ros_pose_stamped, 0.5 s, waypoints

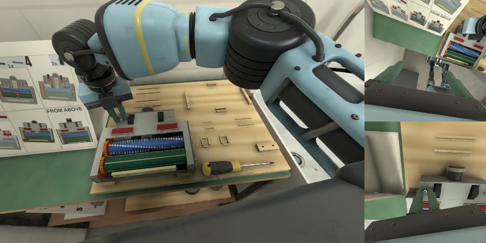R 510 112 80, -1 2 -100, 17 -98 -2, 13. L 357 278 312, 0 0 -100, 0 -100 0, 110. Base. Head -12 52. Camera 199 -16 411, 60 -13 -79, -21 -98 0
right_pose: {position: {x: 0.5096, y: 0.1118, z: 0.0796}, orientation: {x: -0.996, y: -0.088, z: 0.005, w: 0.008}}
right_gripper: {position: 0.0132}
left_pose: {position: {x: 0.3575, y: 0.2780, z: 0.3118}, orientation: {x: 1.000, y: 0.000, z: 0.000, w: 0.000}}
left_gripper: {position: 0.1100}
base: {forward: 0.0000, left: 0.0000, turn_left: 0.000}
head: {pan: -0.210, tilt: 0.907}

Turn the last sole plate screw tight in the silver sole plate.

right_pose: {position: {x: 0.5094, y: 0.1121, z: 0.0779}, orientation: {x: -0.991, y: -0.135, z: 0.004, w: 0.007}}
right_gripper: {position: 0.0021}
left_pose: {position: {x: 0.3570, y: 0.2783, z: 0.3113}, orientation: {x: 1.000, y: 0.000, z: 0.001, w: -0.001}}
base: {forward: -0.0006, left: -0.0004, turn_left: 0.000}
